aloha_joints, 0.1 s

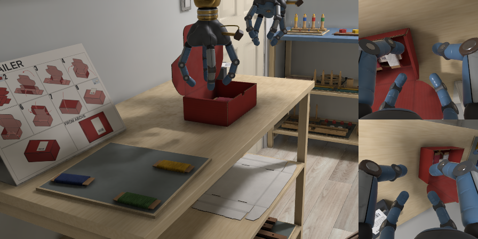R joints 86 77 -111 117 102 -62 -26, 490 -312 211, -4 57 -82, 66 63 41, 66, tips 0 -43 179, 43 -1 179, 0 43 179, -43 0 179. L joints 43 75 -113 121 64 -78 27, 507 104 151, 1 -1 -100, -54 84 -1, 79, tips 0 49 178, 50 0 179, 0 -49 179, -49 0 179. Torso joints 504. Base. Camera -83 1254 485, 49 -81 -33, -86 -51 -5
[0.748, 1.311, -1.974, 2.118, 1.119, -1.367, 0.472, 0.41, 0.000, 0.049, 0.178, 0.050, 0.000, 0.179, 0.000, -0.049, 0.179, -0.049, 0.000, 0.179, 1.504, 1.351, -1.941, 2.035, 1.789, -1.080, -0.459, 0.34, 0.000, -0.043, 0.179, 0.043, -0.001, 0.179, 0.000, 0.043, 0.179, -0.043, 0.000, 0.179, 0.504, 0.000, 0.000, 0.000]

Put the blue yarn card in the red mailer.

[0.880, 1.389, -2.021, 2.176, 1.147, -1.316, 0.253, 0.40, 0.000, 0.050, 0.178, 0.050, 0.000, 0.179, 0.000, -0.050, 0.178, -0.049, 0.000, 0.178, 1.505, 1.351, -1.940, 2.032, 1.790, -1.082, -0.462, 0.34, 0.000, -0.042, 0.179, 0.043, -0.001, 0.179, 0.000, 0.043, 0.179, -0.043, 0.000, 0.179, 0.503, 0.000, 0.000, 0.000]
